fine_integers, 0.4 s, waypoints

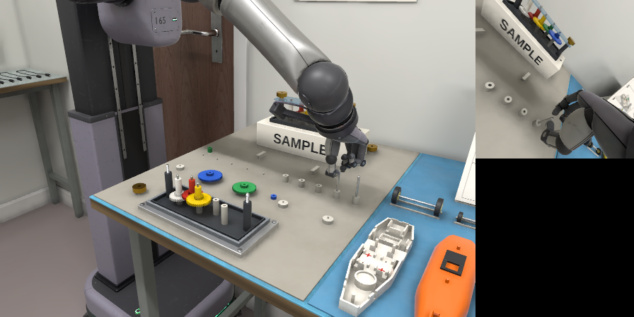R 607 -58 47, 0 0 -100, 18 98 0, 6, tips 15 26 91, 15 52 91, 6 37 62, -9 34 55. Base. Camera 822 -649 342, -55 73 -40, 80 60 0
60730,-5790,4725,-2769,-31280,-9,558,1473,2628,9064,1529,5228,9141,556,3666,6191,-857,3387,5519,0,0,0

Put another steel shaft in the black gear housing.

60688,-5868,3961,-2791,-31289,-8,474,1472,2831,9068,1529,5035,9145,551,3679,6185,-857,3386,5529,-22,2,0
